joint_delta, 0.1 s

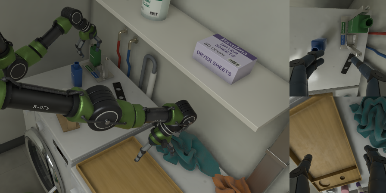R joints -5 55 20 3 -115 5, 661 -165 138, 0 0 -100, 100 0 0, 126, tips 0 -75 146, 12 74 147, -12 74 147. L joints 32 11 104 15 -71 160, 545 476 206, 10 4 -99, 97 20 11, 68, tips 0 43 146, 12 -42 146, -12 -42 146. Torso joints 776. Base. Camera 233 -753 1086, 36 65 -67, 92 -35 15

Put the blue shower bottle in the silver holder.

R500502496500502500500 L525456553515433475501t500499500i500500500m500500500 B500500500
